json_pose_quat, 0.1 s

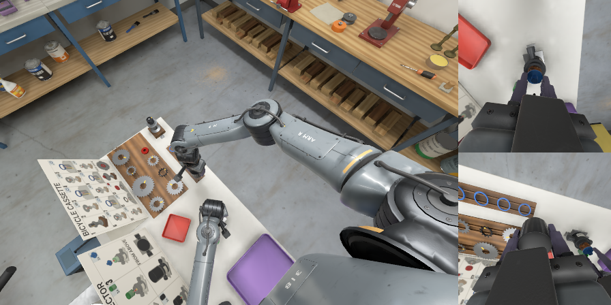R 514 -118 955, 0 0 -100, -90 -44 0, 56. L 304 -56 908, 0 0 -100, -38 -92 0, 30. Base. Camera 204 -40 1806, 30 -27 -92, -68 -74 0
{"right": {"position": [0.514, -0.118, 0.955], "rotation": [0.001, -0.847, 0.531, -0.001], "gripper": 0.056}, "left": {"position": [0.304, -0.056, 0.908], "rotation": [0.001, -0.981, 0.194, 0.000], "gripper": 0.030}, "base": [0.000, 0.000, 0.000]}

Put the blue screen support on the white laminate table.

{"right": {"position": [0.514, -0.118, 0.956], "gripper": 0.044}, "left": {"position": [0.304, -0.056, 0.902]}}
